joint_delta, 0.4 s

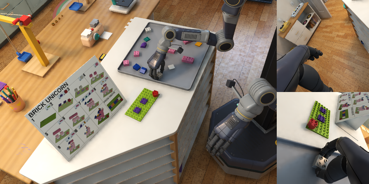R joints 65 10 -36 97 30 -77 -42, 444 -341 22, 0 0 -100, 97 23 0, 26, tips 15 26 124, 23 68 125, 6 68 125, -10 42 56, -22 42 51. L joints 46 52 -52 107 35 -98 26, 516 231 235, 0 0 -100, -100 0 0, 96, tips 15 12 123, 21 -106 124, 4 -106 125, -13 -107 122, -28 -104 102. Torso joints 573. Base. Camera 909 553 1139, -22 -59 -78, -86 49 -14

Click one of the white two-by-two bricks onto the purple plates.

R447571490512515459577485t503522493i499489497m500490496r500502499l501499501 L500500500499500500500500 B500500500
